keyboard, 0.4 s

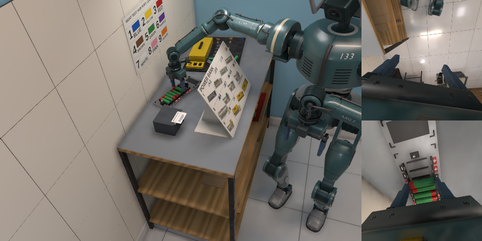R -142 1001 1358, 0 100 0, 74 0 -67, 64. L 323 821 706, 0 100 0, 75 0 -66, 110. Base. Camera 1044, -9 68 73, 99 13 0

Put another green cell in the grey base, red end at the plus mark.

R> f7 x6
